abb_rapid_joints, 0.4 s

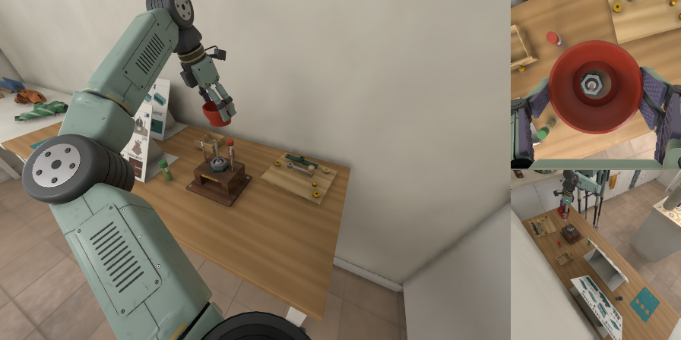R joints -54 109 65 67 71 103 25, 805 116 300, 21 -25 -94, -75 -66 1, 94. Torso joints 615. Base. Camera 241 1 534, 76 0 -65, 1 -100 0
MoveAbsJ [-53.6,109.3,64.8,66.6,70.7,102.9,25.1], vmax, fine, tool0;
g_MoveTo 94.0;
Set_torso [614.9];
Set_base [0.0,0.0,0.0];

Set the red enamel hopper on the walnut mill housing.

MoveAbsJ [-57.3,102.9,65.6,71.4,71.7,101.8,36.0], vmax, fine, tool0;
g_MoveTo 84.5;
Set_base [0.0,0.1,0.0];
